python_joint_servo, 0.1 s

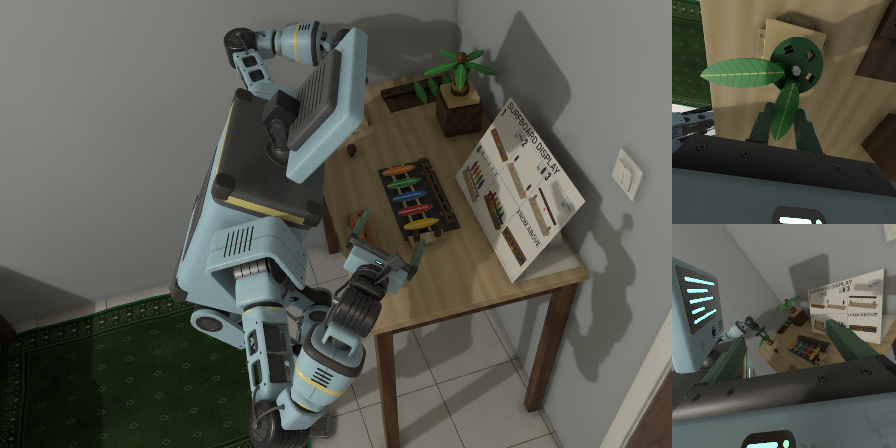R joints 48 70 29 125 -40 61 0, 361 -278 436, 33 94 -7, 86 -33 -39, 110. L joints 104 122 -75 126 -81 86 110, 238 546 126, 2 -2 -100, 97 25 1, 29. Torso joints 386. Base. Camera 373 -1097 1379, -10 66 -74, 99 4 -10
right.servo_j([0.830, 1.218, 0.501, 2.173, -0.698, 1.068, 0.001])
right.gripper.move(0.110)
left.servo_j([1.811, 2.121, -1.302, 2.203, -1.417, 1.509, 1.924])
left.gripper.move(0.029)
torso.move(0.386)
base.move(0.000, 0.000, 0.000)

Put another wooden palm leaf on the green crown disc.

left.gripper.move(0.041)
